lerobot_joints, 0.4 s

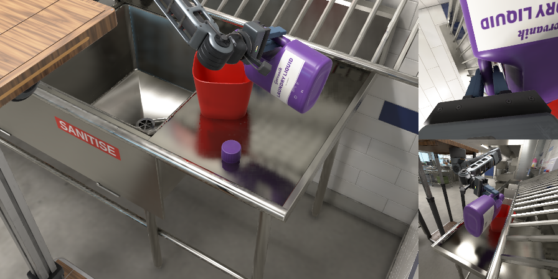R joints -4 109 107 117 157 85 -19, 838 -396 1195, 93 -28 -24, -21 14 -97, 24. Torso joints 390. Camera -140 -819 1891, 58 38 -72, 54 -84 -1
{"j1.pos": -4.5, "j2.pos": 108.8, "j3.pos": 107.5, "j4.pos": 117.1, "j5.pos": 156.9, "j6.pos": 85.3, "j7.pos": -18.8, "grip.pos": 26, "t1.pos": 389.9}

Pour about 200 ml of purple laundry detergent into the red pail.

{"j1.pos": -4.8, "j2.pos": 108.6, "j3.pos": 106.9, "j4.pos": 117.3, "j5.pos": 157.0, "j6.pos": 85.1, "j7.pos": -19.3, "grip.pos": 2, "t1.pos": 390.4}
